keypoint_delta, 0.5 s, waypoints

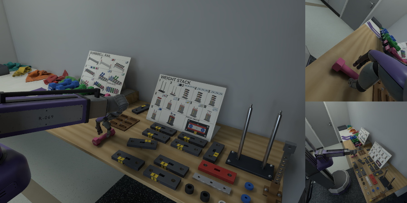R -244 592 888, 0 100 0, -84 0 54, 38, tips 15 21 122, 24 74 123, 6 74 123, -9 32 78, -18 32 70. Base. Camera 630, 1 41 91, 100 -2 0

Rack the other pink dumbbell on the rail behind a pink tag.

R500513499496501503504501499t500503500i500498500m500499501r500500500l501500500 B500500500
